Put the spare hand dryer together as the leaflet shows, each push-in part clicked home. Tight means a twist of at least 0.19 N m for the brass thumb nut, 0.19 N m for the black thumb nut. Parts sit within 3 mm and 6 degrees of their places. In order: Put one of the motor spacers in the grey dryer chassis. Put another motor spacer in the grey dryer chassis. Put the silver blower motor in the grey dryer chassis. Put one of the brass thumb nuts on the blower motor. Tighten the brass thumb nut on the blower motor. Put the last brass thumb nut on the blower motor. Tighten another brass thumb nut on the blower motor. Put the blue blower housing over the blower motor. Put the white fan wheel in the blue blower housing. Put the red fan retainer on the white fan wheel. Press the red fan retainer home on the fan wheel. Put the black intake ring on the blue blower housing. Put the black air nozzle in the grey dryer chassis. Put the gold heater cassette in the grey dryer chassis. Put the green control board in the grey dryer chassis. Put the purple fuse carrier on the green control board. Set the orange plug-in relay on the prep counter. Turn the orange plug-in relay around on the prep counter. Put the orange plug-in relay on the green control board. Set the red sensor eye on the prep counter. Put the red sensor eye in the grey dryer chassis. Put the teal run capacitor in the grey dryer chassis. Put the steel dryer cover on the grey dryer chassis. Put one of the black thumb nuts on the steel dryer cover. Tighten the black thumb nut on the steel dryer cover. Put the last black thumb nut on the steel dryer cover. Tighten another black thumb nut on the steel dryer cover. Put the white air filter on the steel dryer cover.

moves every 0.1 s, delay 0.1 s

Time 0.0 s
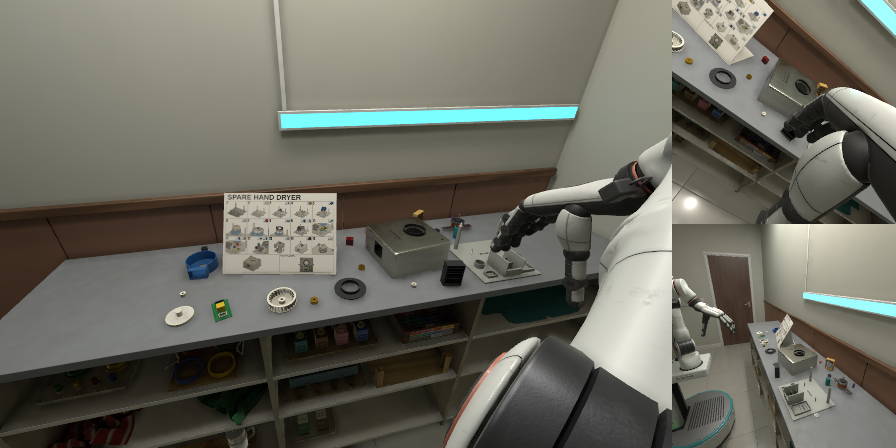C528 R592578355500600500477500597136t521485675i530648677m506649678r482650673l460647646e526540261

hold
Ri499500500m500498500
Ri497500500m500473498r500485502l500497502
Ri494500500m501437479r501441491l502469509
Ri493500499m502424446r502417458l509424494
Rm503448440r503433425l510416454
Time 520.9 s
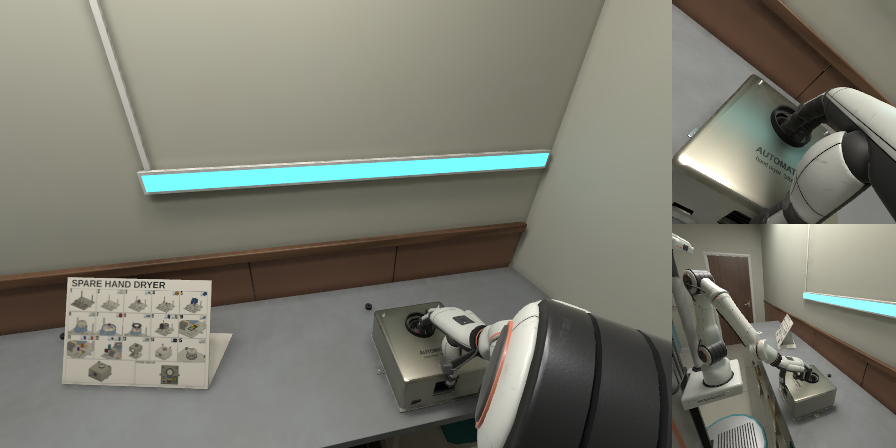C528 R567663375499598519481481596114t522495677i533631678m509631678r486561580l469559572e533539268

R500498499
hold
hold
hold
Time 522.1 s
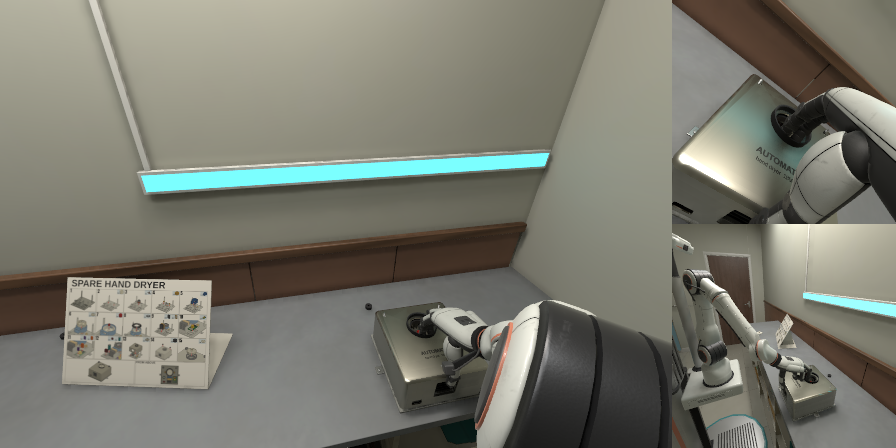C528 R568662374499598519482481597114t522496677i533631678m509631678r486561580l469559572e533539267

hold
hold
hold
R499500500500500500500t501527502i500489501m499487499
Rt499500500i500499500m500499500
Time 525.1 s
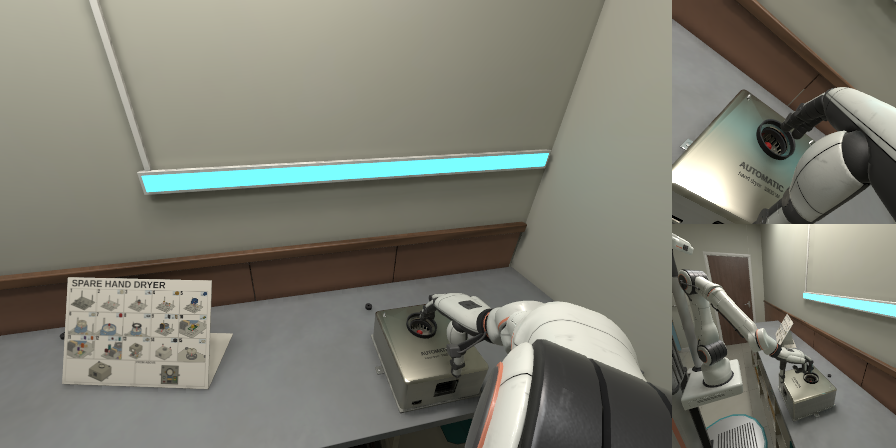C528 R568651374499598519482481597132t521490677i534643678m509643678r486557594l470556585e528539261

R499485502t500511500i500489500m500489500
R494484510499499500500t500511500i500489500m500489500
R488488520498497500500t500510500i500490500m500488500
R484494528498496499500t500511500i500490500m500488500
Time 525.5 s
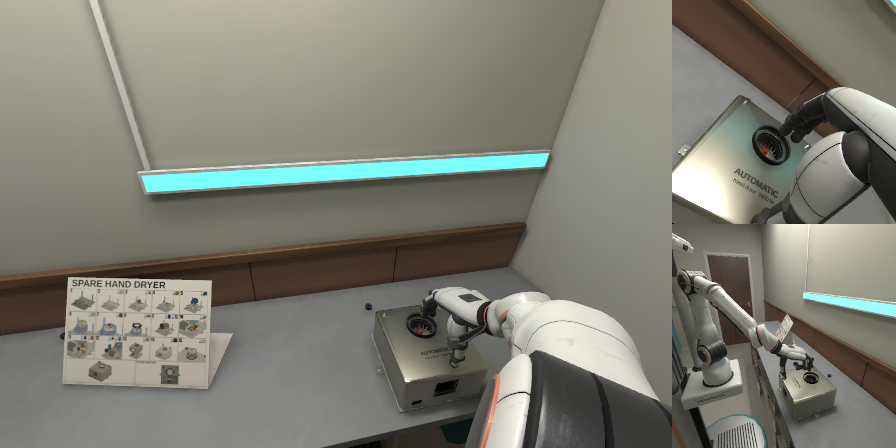C528 R567646376499598518481482596111t521500677i534632678m509633678r486557594l470556585e527540260

R481498532498496499500t500511500i500490500m500488500
R480499534498495500500t500510500i500490500m500488500
R480499534499495500500t500509500i500489500m500488500
R481499533499496500500t500509500i500489500m500488500
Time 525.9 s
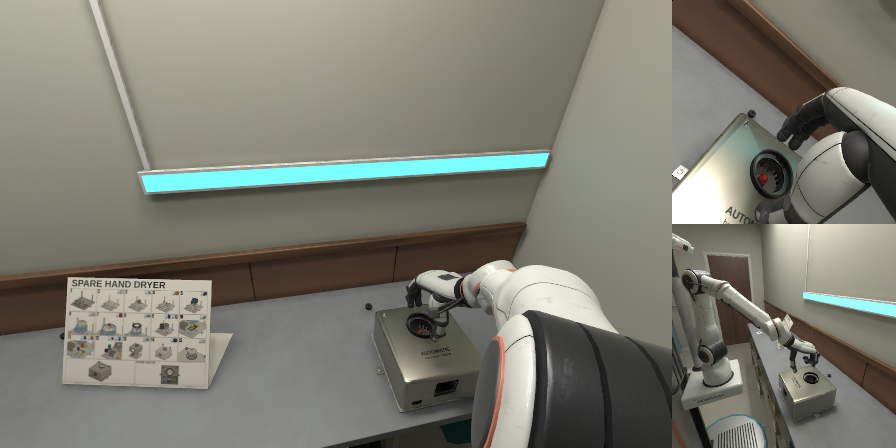C528 R559644389499599513474487596084t521513677i534619678m509618678r486557594l470556585e532539268

R480499533499496500500t500509500i500488500m500487500
R480499534499495500500t500510500i500487500m500487500
R481499534499495500500t500510500i500487500m500494500
R481499534499495500500t500510500i500493500m500494500
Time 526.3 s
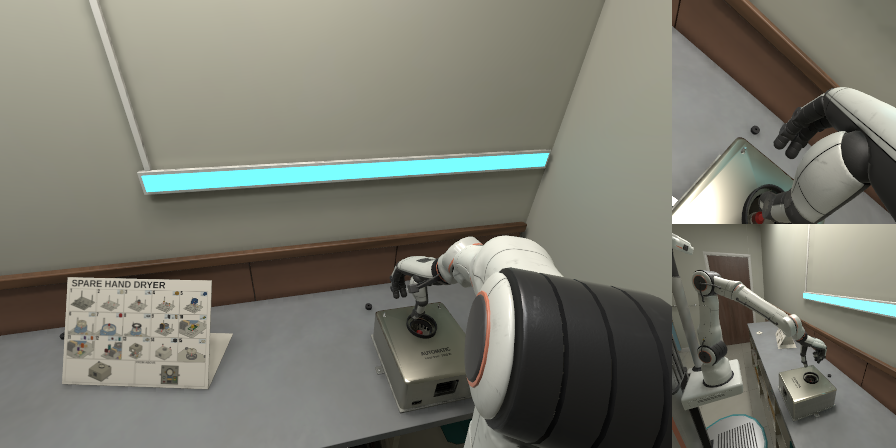C528 R550644406498600509467491594052t521526677i534601679m509599678r486557594l470556585e537542283

R480500534499495500500t500505500m500499500
R481503533499496500500t501510498i499493498m499492498r500500499l500500499
R482507533500496501500t500502500i500499500m500499500r500500501l500499500
R484512531500497501500t500505499i500498499m500497499r499500500
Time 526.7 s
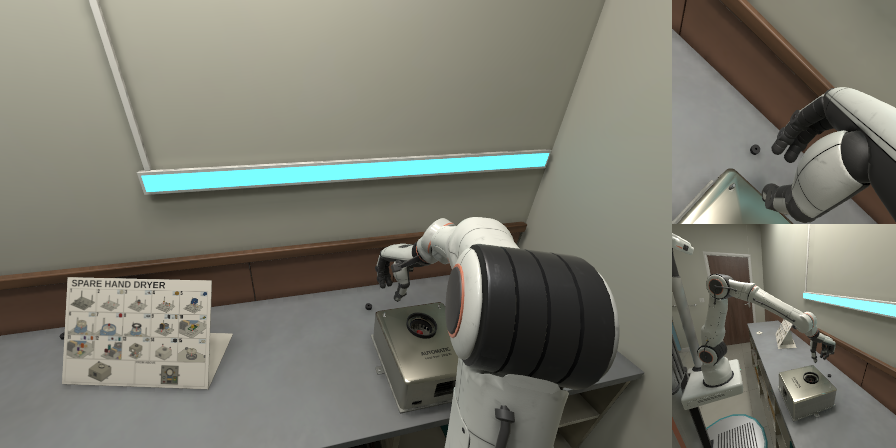C528 R542645419499600506461494592038t521535677i533594678m509595678r486557593l470556584e538545294

R487517530500497500500t501518495i499493498m500493497r500501497l501500497
R490523526t500501500i500502500m500502500r500501500l501500500
R492528524501499501500r500500501l500500501
R495531521l500500502
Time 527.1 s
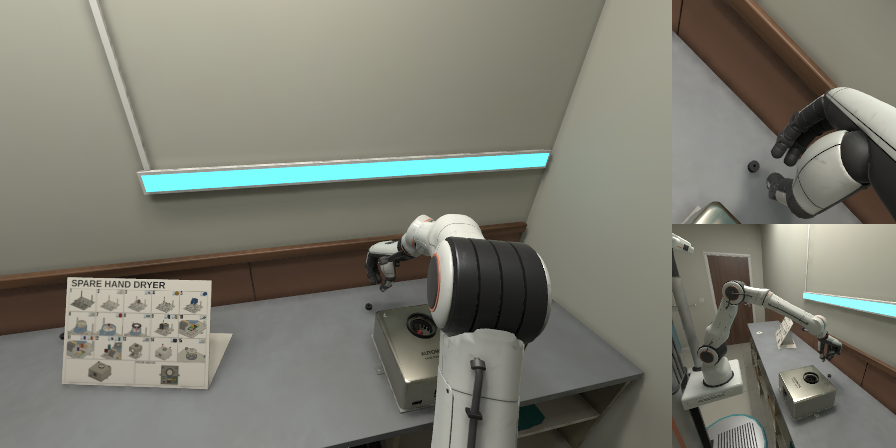C528 R536653432498600504457496590021t522547674i533589677m509590676r486558592l470556583e539551308

R496532519
R497533517
R497533515
R499530510
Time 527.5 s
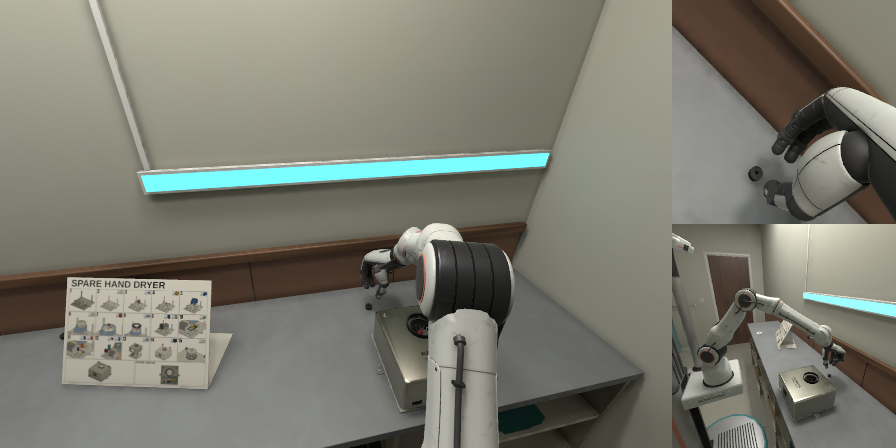C528 R534669442497600503456496590036t521538676i533595678m509595677r486557594l470555585e540562322

R500527504
R501521501
R501514499
R500506499
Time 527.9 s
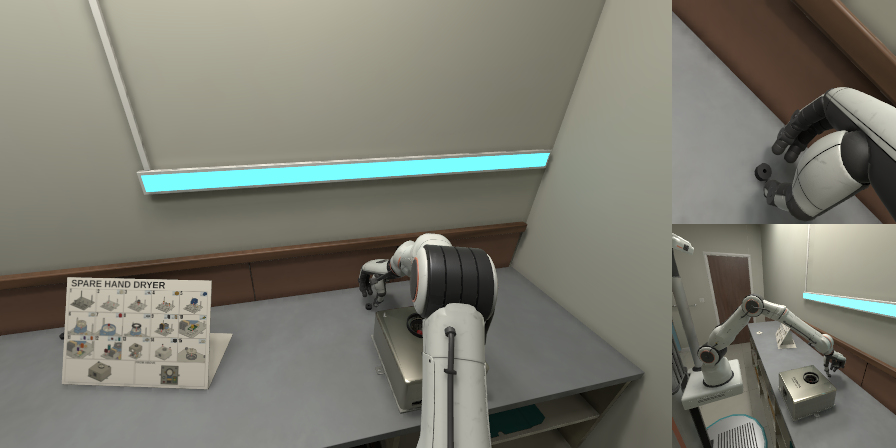C528 R533680445497600504456495590036t521538676i533595678m509595677r486557594l470555585e541566326

hold
R500499499
hold
hold
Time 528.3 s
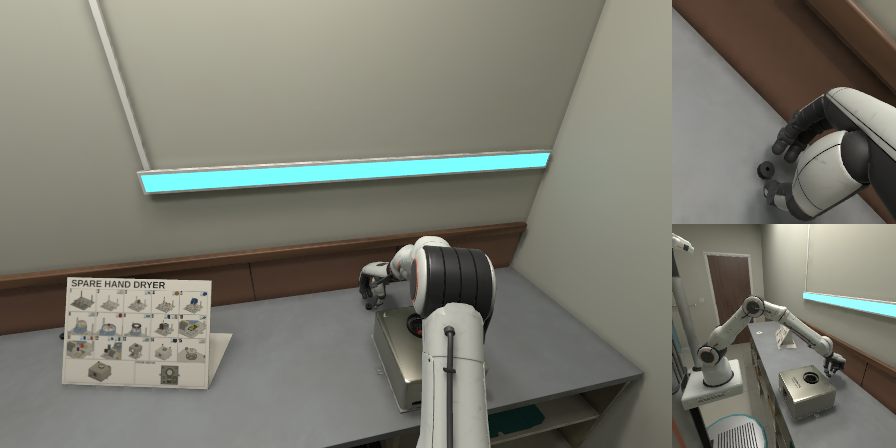C528 R533681445497600505457495590036t521538676i533595678m509595677r486557594l470555585e541566326

hold
R497505500
R494511501
R494514501
R497513500
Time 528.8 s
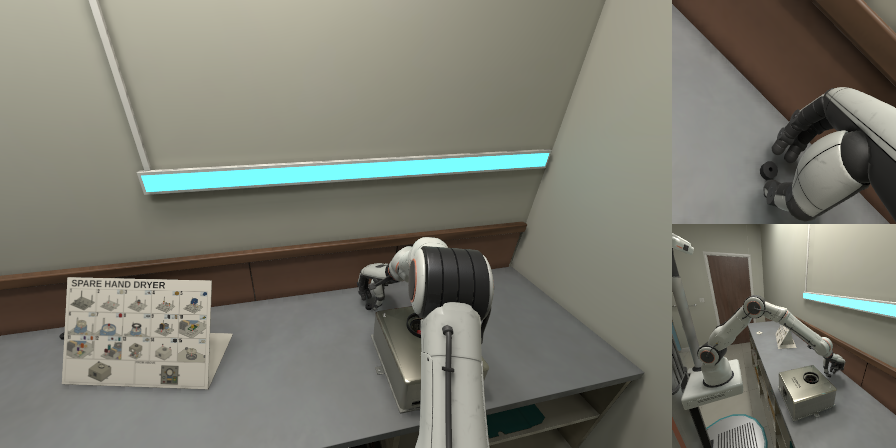C528 R532684445497600504457495590036t521538676i533595678m509595677r486557594l470555585e540567328

R499511499
R500508499
R500503499
hold
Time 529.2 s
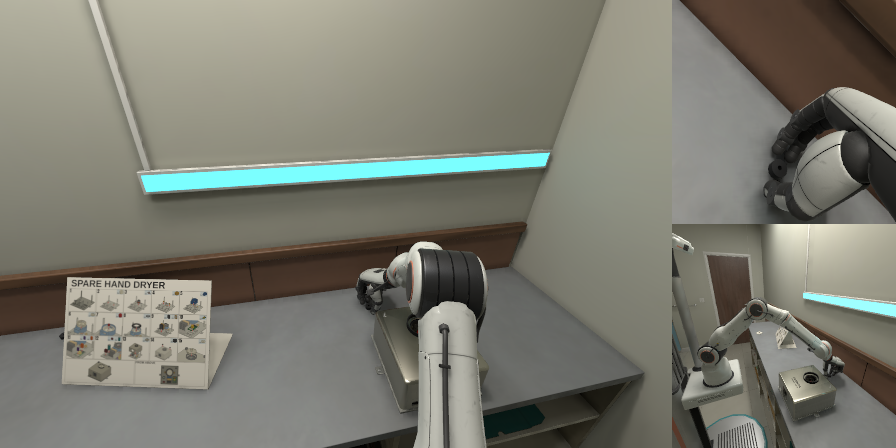C528 R531689445497600505456495590036t522538676i533595678m509595677r486557594l470555585e540569330

hold
R499500499
R499499499
hold
Rt500499501
R500499499
hold
Rt500503500i500498500m500498500
Rt500506499i500496500m500496500
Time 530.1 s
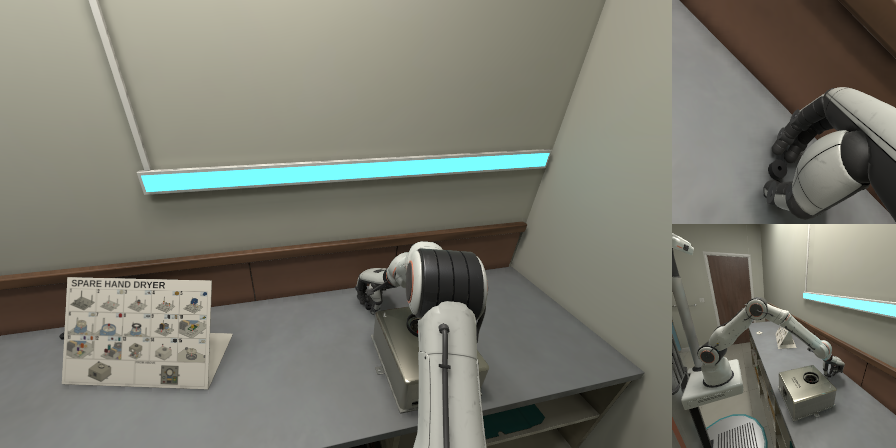C528 R531688445497600504456495590036t521538677i533595678m509595677r486557594l470555585e540569330

Rm500496500
Rt500505500i500496500m500496500
Ri500496500m500496500
Rt500503500i500496500m500496500
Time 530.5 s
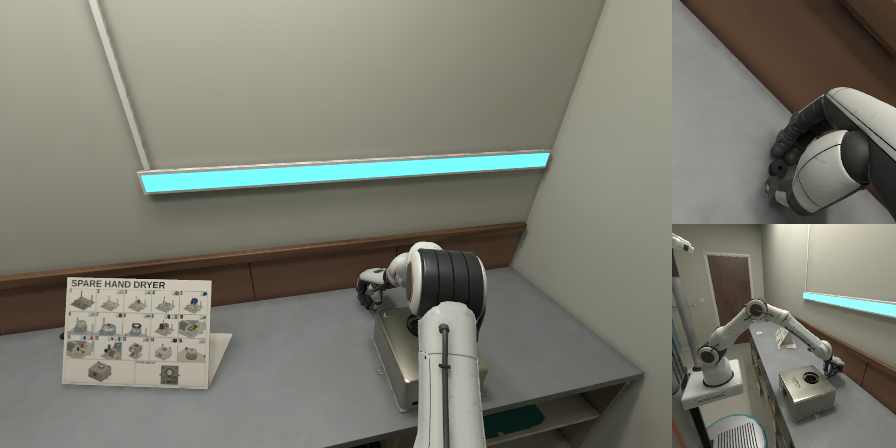C528 R531689445497600504456495590025t521544677i533590678m509590678r486557594l470555585e540569330

Rt500504500i500496500m500496500
Rt500505500i500496500m500496500
Rt500499500i500496500m500499500
Rt500504499i500499500
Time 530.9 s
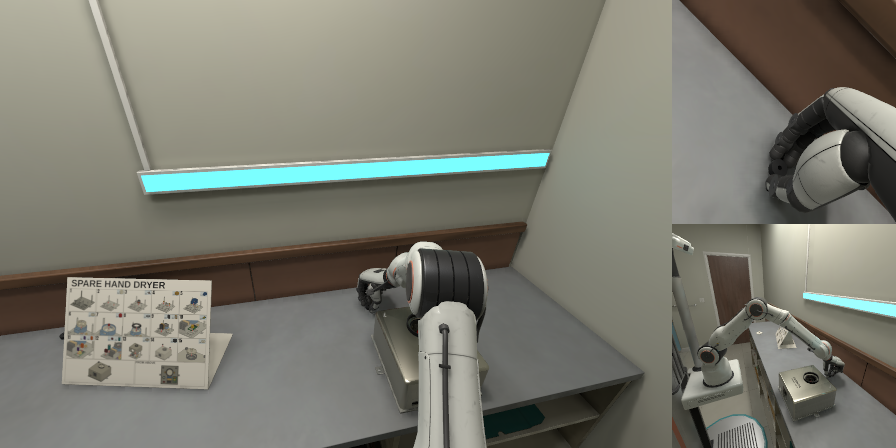C528 R531688445497600504457495590019t521546677i534586678m509586678r486557594l470555585e540569330

Rt501510497i499497499m500497498r500500497l500500497
Rt501516496i499495498m500494498r500500496l501500496
Rt501515495i499494497m499493497r500500496l501501496
Ri499493498r500500496l501501496
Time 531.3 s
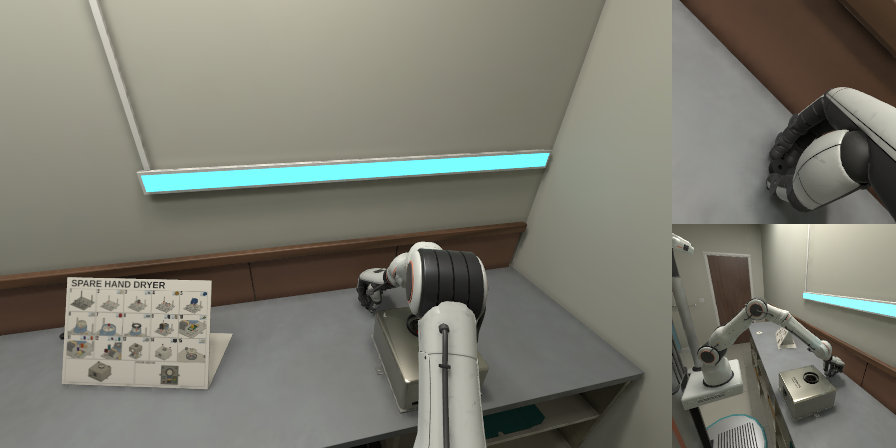C528 R531689445497600505456495590016t521548676i534586678m509586678r486557590l470556581e540569330

Rt501514496i499492498m500492497r500500496l501501496
Rr500501496
Rr500501496l500501497
R500498499
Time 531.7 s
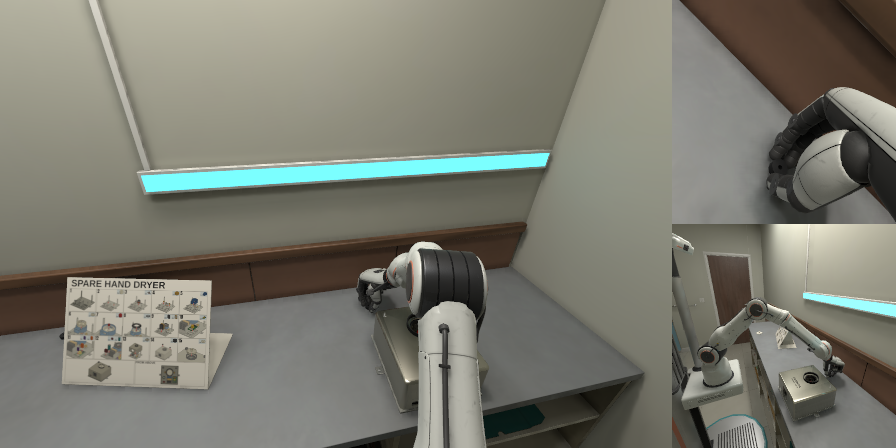C528 R531689445497600505457495590016t521548676i534585678m509586677r486558585l470557577e540569330

R500493499r500501496l500501497
R501485499
R505475498t502515496r499501497l500501498
R512469497
